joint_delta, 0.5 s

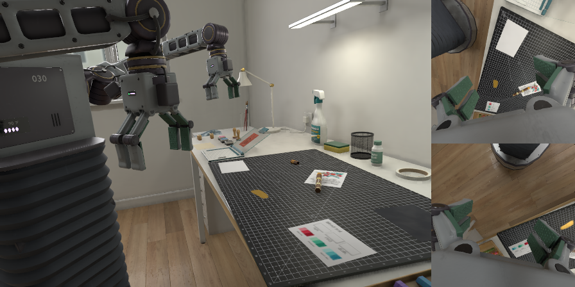R joints 94 22 -83 91 94 -98 70, 549 5 222, 0 0 -100, 0 100 0, 112. L joints 49 117 -39 117 114 -86 -1, 381 532 286, 12 -8 -99, 18 98 -5, 112. Torso joints 255. Camera 887 -327 346, -53 82 -22, 84 53 -8

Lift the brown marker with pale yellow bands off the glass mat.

R499500499501500501500501 L541396459398435493384500
